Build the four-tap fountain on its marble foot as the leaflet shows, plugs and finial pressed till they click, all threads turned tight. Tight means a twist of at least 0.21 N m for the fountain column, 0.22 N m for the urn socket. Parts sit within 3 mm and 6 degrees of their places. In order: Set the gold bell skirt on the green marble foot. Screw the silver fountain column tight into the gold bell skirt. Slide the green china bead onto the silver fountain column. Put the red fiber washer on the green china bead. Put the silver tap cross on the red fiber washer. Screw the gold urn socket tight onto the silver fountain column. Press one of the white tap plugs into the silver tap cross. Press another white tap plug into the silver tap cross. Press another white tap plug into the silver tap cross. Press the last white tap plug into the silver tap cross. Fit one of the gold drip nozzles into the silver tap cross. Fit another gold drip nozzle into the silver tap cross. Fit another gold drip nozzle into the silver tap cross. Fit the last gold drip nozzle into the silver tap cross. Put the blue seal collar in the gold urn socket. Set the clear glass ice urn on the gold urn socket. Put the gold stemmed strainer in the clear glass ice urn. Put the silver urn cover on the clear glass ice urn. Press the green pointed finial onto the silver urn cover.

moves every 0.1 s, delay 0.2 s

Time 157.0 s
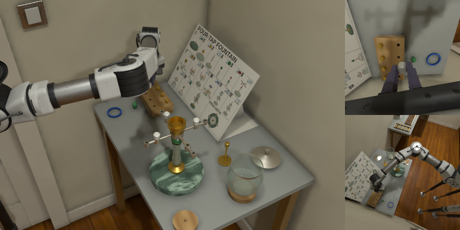C542 R475730544493599510421501438019e471651450

R519470443e494486447
R519470443
R519470443
R519470443
R519470443
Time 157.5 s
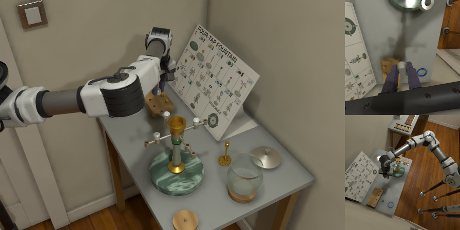C542 R485714513493599510422501438019e468641421

R519470443
R519470443
R519472442
R520478441
R519487442e481503470
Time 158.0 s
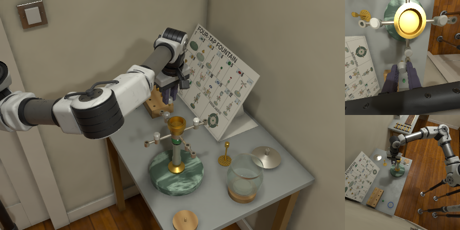C542 R495698483493599510422500438019e458634397

R516505450
R513523461
R508532477
R503530490
R501518497
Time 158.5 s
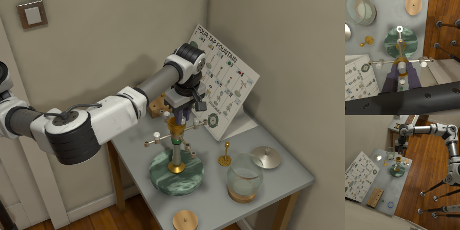C542 R505696455492599510422500438019e449636382

R500507500
hold
hold
R505503495
R509507491
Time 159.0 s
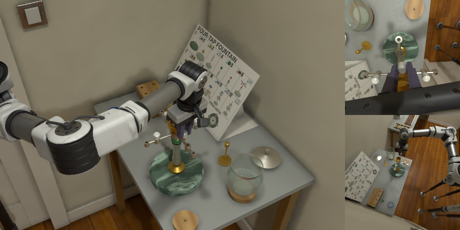C542 R506705453493599510422500438019e449640380

R507510493
R503509498
R500505500
R500502500
hold
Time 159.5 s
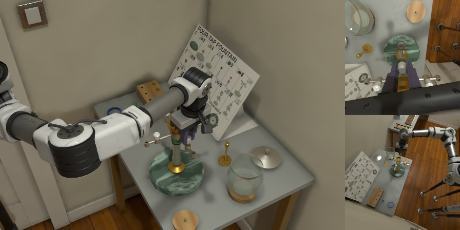C542 R508708450493599510422500438019e449642380

R500500500
R500500500
R500502500
R500505500
R500507500
R500508500
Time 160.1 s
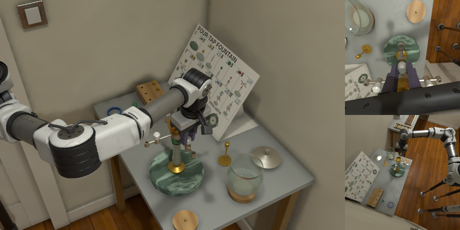C542 R508709450493599510422500438019e450643380

R500508500
R500508500
R500510500
R500512500
hold
